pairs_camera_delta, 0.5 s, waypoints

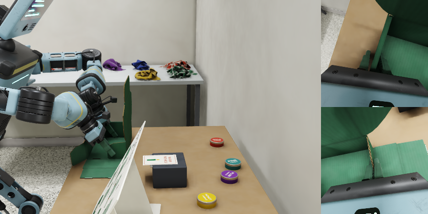R -187 174 1380, 59 77 23, 2 28 -96, 2. L -207 117 1614, 50 76 42, 11 42 -90, 25. Base. Camera 582, -1 -96 -28

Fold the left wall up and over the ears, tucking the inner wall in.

R: position x=+0 y=+4 z=+1 rotation rx=+0.0 ry=-0.2 rz=+0.8 grip=-2 | L: position x=+2 y=+6 z=+2 rotation rx=-5.8 ry=+4.1 rz=-1.0 grip=-10 | base forward=+0 left=+0 turn_left=+0.0
